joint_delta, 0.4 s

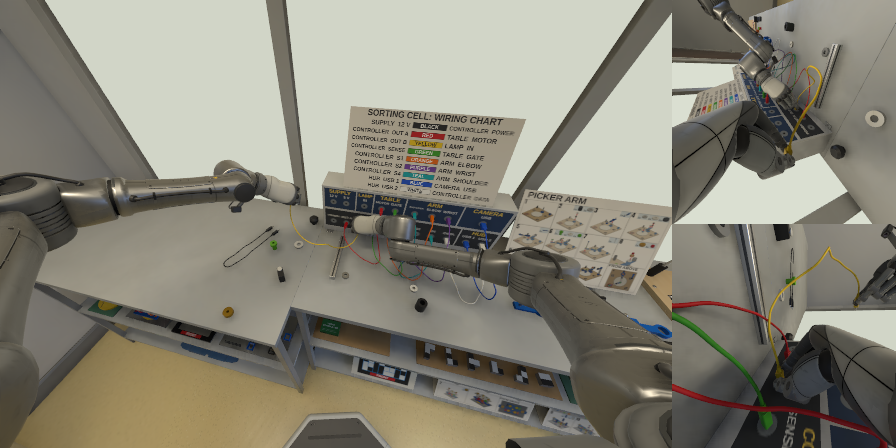R joints 49 41 -76 78 14 -9 -5, 776 -121 864, 75 -3 -66, 8 100 5, 0, tips 17 42 133, 17 62 135, 7 48 68, -11 46 60. L joints 73 55 -82 97 91 -21 -74, 765 125 1021, 74 -15 -66, 29 95 11, 0, tips 17 -41 134, 17 -61 135, 7 -49 68, -11 -47 60. Torso joints 798. Base. Camera 136 -3 1501, 72 -3 -69, -3 -100 0

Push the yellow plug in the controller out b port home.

R483486532504478458507500t500508497i502491497m500499500r500500500 L500499501498502499498500t502469486i507532484m500500500r500500500 B500500500
